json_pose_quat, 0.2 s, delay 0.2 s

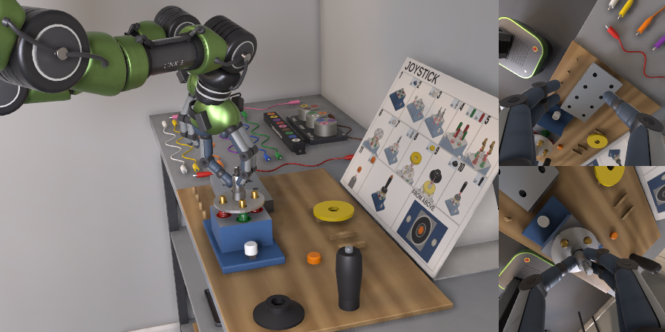R 600 135 140, 23 -20 -95, 73 -61 31, 10, tips 0 -16 144, 12 10 146, -12 13 146. L 595 371 141, -6 -3 -100, 86 50 -7, 63, tips 0 41 145, 12 -39 147, -12 -40 147. Base. Camera 395 -940 601, 19 91 -37, 97 -23 -6
{"right": {"position": [0.600, 0.135, 0.140], "rotation": [0.141, 0.896, 0.417, 0.063], "gripper": 0.010, "thumb": [0.000, -0.016, 0.144], "index": [0.012, 0.010, 0.146], "middle": [-0.012, 0.013, 0.146]}, "left": {"position": [0.595, 0.371, 0.141], "rotation": [0.018, -0.500, -0.865, 0.030], "gripper": 0.063, "thumb": [0.000, 0.041, 0.145], "index": [0.012, -0.039, 0.147], "middle": [-0.012, -0.040, 0.147]}, "base": [0.000, 0.000, 0.000]}

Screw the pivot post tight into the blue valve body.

{"right": {"position": [0.602, 0.136, 0.139], "rotation": [0.153, 0.985, -0.078, -0.010], "gripper": 0.000, "thumb": [0.000, -0.009, 0.142], "index": [0.012, 0.002, 0.143], "middle": [-0.012, 0.005, 0.143]}, "left": {"position": [0.594, 0.371, 0.142], "gripper": 0.064, "index": [0.012, -0.039, 0.146], "middle": [-0.012, -0.039, 0.146]}}
